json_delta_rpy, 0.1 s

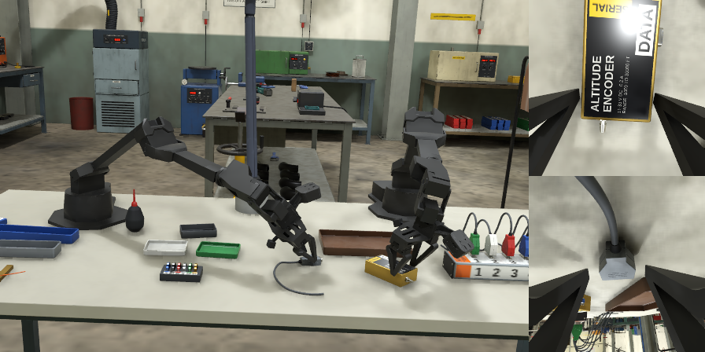R 425 76 27, -15 64 -76, -98 -22 1, 50. L 538 264 34, -22 -13 -97, -53 85 0, 66. Camera 1576 -231 508, -96 16 -24, 16 99 4

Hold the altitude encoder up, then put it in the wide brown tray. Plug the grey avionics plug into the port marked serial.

{"right": {"position": {"x": -1.2, "y": 3.2, "z": -3.7}}, "left": {"position": {"x": -0.9, "y": -0.9, "z": -4.7}}}
